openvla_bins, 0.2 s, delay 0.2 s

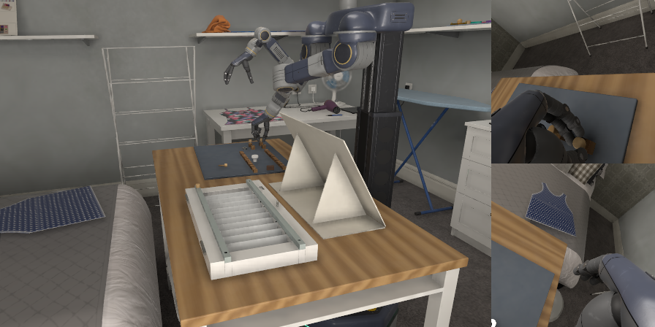R -30 -389 1704, 2 95 31, -100 5 -9, 96, tips 15 -12 123, 21 106 124, 4 106 125, -13 107 122, -28 104 102. L 76 -125 1794, 2 95 32, 87 14 -47, 10, tips 15 -32 125, 24 -59 125, 7 -56 126, -10 -40 66, -21 -39 60. Base. Camera 490, -2 -95 -31

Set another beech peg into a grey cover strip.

128 128 128 128 128 128 255 128 128 128 128 128 128 128 128 128 128 128 128 128 128 128 127 111 121 127 127 128 0 128 128 128 128 130 127 128 129 127 128 128 127 129 128 127 128 128 128
